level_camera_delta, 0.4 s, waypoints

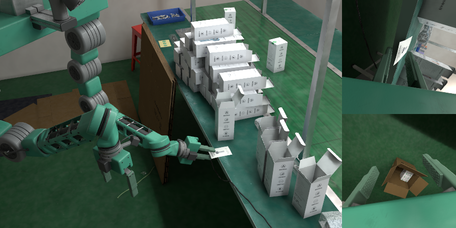R -200 856 843, 7 100 1, 78 -5 -62, 104. L 118 1097 1237, 88 41 22, 40 -91 10, 30. Base. Camera 1096, -3 58 81, 100 5 0

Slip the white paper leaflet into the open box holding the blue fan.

R500500500 L505499503500504499485 B500500500
